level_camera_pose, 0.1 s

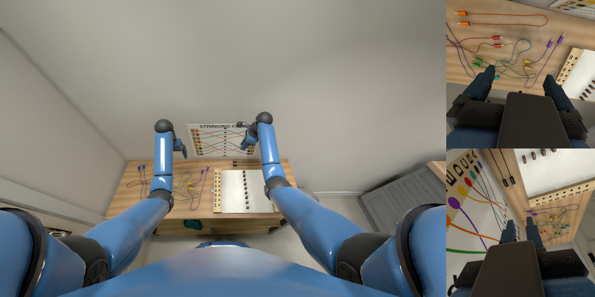R 116 679 533, -34 94 4, -13 0 -99, 23. L -264 695 476, 0 100 0, 100 0 1, 94. Base. Camera 1748, 0 80 60, 100 0 0
R529670383466594504487500401023 L434674369500600500600500501094 B500500500

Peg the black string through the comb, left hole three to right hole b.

R529673383 L434677369
